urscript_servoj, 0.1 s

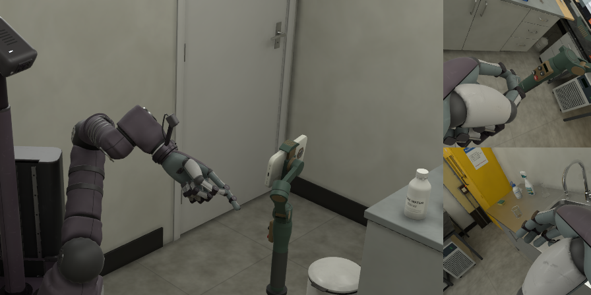R joints -43 -23 0 101 -10 51 68, 400 -63 1467, 9 87 -49, 99 -13 -6, 114, tips 15 -24 137, 21 109 141, 4 109 141, -13 110 136, -28 111 118. L joints 16 -62 5 132 -54 64 140, 209 502 1353, 85 29 -43, 46 -80 38, 0, tips 35 -89 106, 30 -118 140, 5 -32 67, -9 -29 61, -21 -30 56. Torso joints 526. Camera 1631 471 2157, -91 4 -42, 2 100 4
servoj([-0.7481, -0.4050, 0.0003, 1.7682, -0.1774, 0.8815, 1.1887]) # right
rq_move(0) # right
set_thumb([0.015, -0.024, 0.137]) # right
set_index([0.021, 0.109, 0.141]) # right
set_middle([0.004, 0.109, 0.141]) # right
set_ring([-0.013, 0.110, 0.136]) # right
set_little([-0.028, 0.111, 0.118]) # right
servoj([0.2783, -1.0783, 0.0877, 2.2986, -0.9338, 1.1170, 2.4351]) # left
rq_move(255) # left
set_thumb([0.035, -0.089, 0.106]) # left
set_index([0.030, -0.118, 0.140]) # left
set_middle([0.005, -0.032, 0.067]) # left
set_ring([-0.009, -0.029, 0.061]) # left
set_little([-0.021, -0.030, 0.056]) # left
set_torso([0.526])

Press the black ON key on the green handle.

servoj([0.2978, -1.0144, -0.0178, 2.3079, -0.9745, 1.0316, 2.5179]) # left
set_index([0.030, -0.118, 0.141]) # left
set_ring([-0.009, -0.029, 0.062]) # left
